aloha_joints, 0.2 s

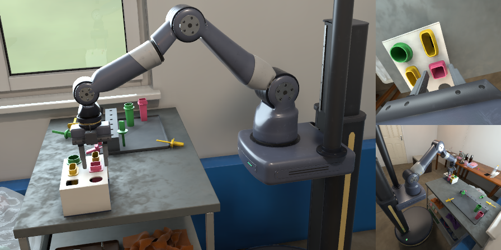R joints -4 57 57 1 66 94, 644 44 112, 0 1 -100, -100 1 0, 52. Torso joints 519. Base. Camera 588 1259 683, -17 -92 -36, -98 20 -4
[-0.072, 0.990, 0.993, 0.010, 1.155, 1.646, 0.47, 0.519, 0.000, 0.000, 0.000]

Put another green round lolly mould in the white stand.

[-0.056, 0.966, 0.999, 0.010, 1.173, 1.631, 0.47, 0.519, 0.000, 0.000, 0.000]
